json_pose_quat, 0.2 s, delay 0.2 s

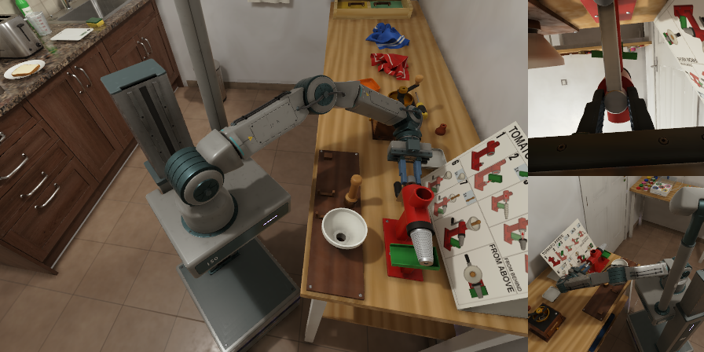R 360 499 941, 64 -74 -21, 75 66 0, 25. Base. Camera 525 -91 1571, -55 34 -76, 60 80 -8
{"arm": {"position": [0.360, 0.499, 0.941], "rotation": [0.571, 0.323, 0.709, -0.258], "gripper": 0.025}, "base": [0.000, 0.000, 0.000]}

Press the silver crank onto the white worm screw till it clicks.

{"arm": {"position": [0.373, 0.482, 0.945], "rotation": [0.572, 0.322, 0.710, -0.254], "gripper": 0.000}}
